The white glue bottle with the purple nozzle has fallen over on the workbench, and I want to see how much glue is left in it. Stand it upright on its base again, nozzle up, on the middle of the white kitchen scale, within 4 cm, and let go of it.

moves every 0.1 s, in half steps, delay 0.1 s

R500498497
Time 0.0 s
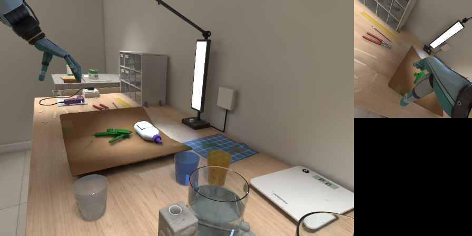C518 R394532445500600500585500553096t515488623i521606624m504606625r487607622l472604602e411450346

R521500494503500503500
R556506489509500505500
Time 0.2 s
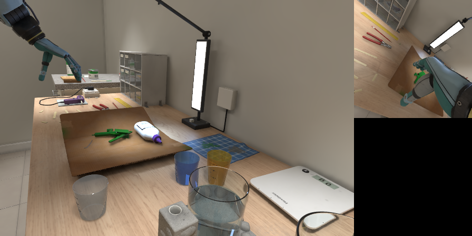C518 R395533445500600500585500553096t515488623i521606624m504606625r487607622l472604602e412449346

R592510483512500507500
R616514480515500510500
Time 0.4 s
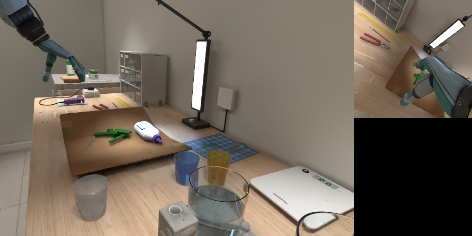C518 R402534444498600504585500553096t515488623i521606624m504606625r487607622l472604602e415446343

R627516476517500511500
R633516476519500511500
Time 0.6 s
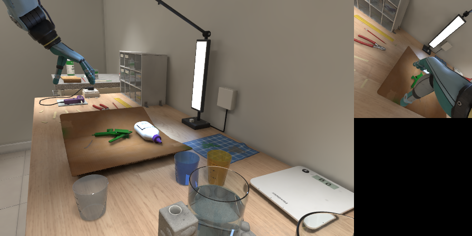C518 R413535442494599509585500553096t515488623i521606624m504606625r487607622l472604602e421442338

R633516476519500511500
R633516476519500511500
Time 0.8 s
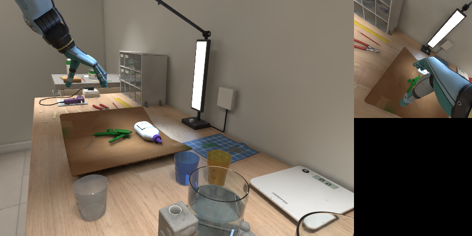C518 R425537440491598515585500553096t515488623i521606624m504606625r487607622l472604602e425439334

R631518477517500511500
R631518477517500511500
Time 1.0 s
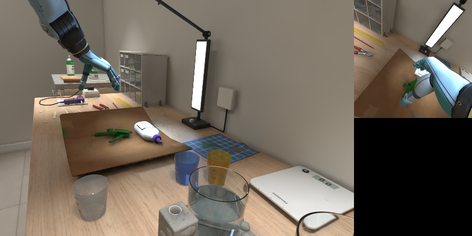C518 R440539438486597521584500554096t515488623i521606624m504606625r487607622l472604602e429437331

R631518477518500510500
R631520477519502511500
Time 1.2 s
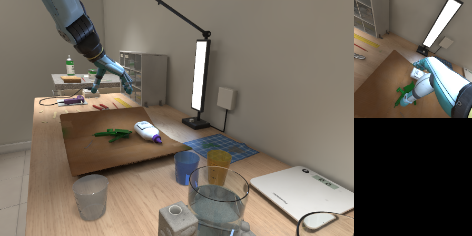C518 R449541437484595526584500554096t515488623i521606624m504606625r487607622l472604602e432437329

R609520482515502510500
R576516488510500506500
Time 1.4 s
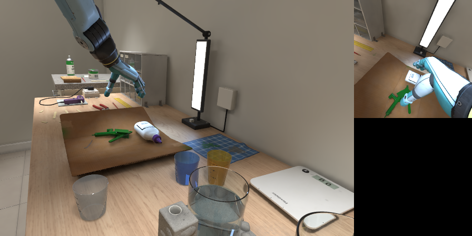C518 R460543435481593531585500553096t515488623i521606624m504606625r487607622l472604602e435436329

R548512493507500504500
R535510493506500502500
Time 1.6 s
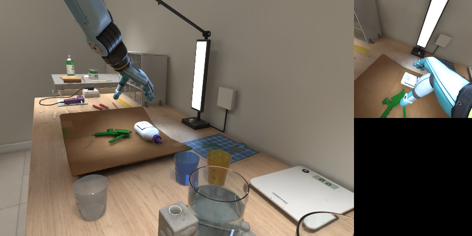C518 R465544435479592533585500553096t515488623i521606624m504606625r487607622l472604602e435437329

R532510496506500502500e487508515
R532510496505500504500e486508517
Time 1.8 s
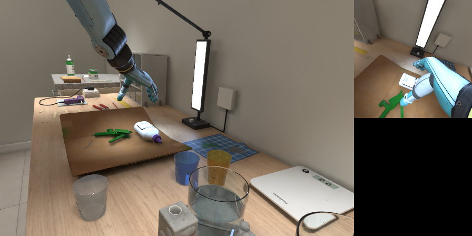C518 R469545434478591535584500554096t515488623i521606624m504606625r487607622l472604602e434437330

R532512493e512506510
R532514493503502503500e550504500
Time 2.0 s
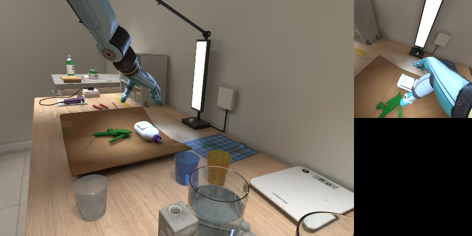C518 R471547434477591535584501553096t515488623i521606624m504606625r487607622l472604602e434438332

R532520496506502502500e583506494
R531524500507500504500e595510496
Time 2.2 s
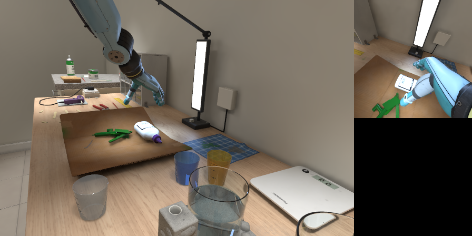C518 R475549434477590537585500553096t515488623i521606624m504606625r487607622l472604602e440439331

R528528500507498504500e598514496
R527528502507498504500e600520495
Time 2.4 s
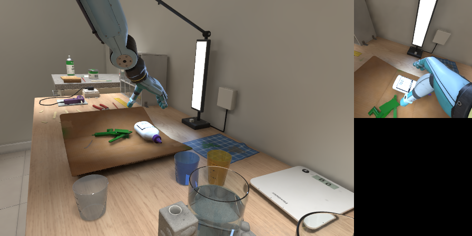C518 R477551434476589538585500553096t515488623i521606624m504606625r487607622l472604602e449440331

R524534502507500504500e606528495
R516544506509500505500e618540500
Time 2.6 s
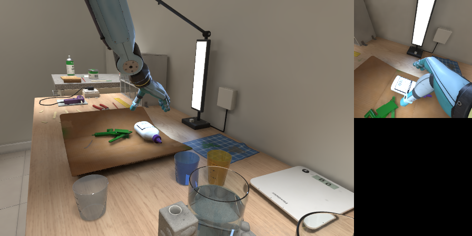C518 R479555434474588541585500553096t515488623i521606624m504606625r487607622l472604602e458442331

R505548507509500505500e614546501
R500532506e580536502
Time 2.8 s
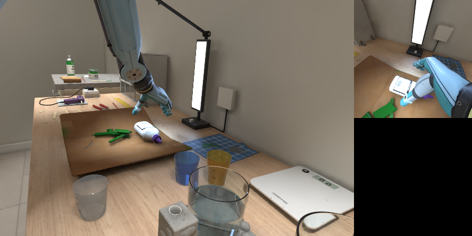C518 R480559435473587542585500553096t515488623i521606624m504606625r487607622l472604602e469446331

Re537518500
R497500500502500501500
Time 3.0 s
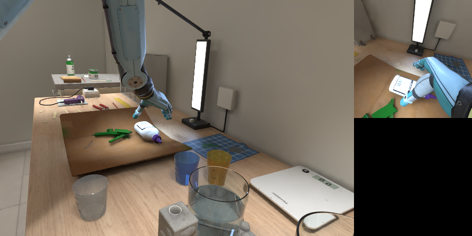C518 R480561435473586543585500553096t515488623i521606624m504606625r487607622l472604602e473448331

hold
hold
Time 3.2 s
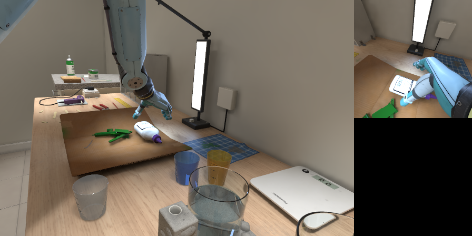C518 R480561436473586544585500553096t515488623i521606624m504606625r487607622l472604602e473448331

R492526501t500502501i500498501m500498500r500498500l500498501e531522510
R486552504t500505501i500495501m500495500r500495500l500497502e559548520
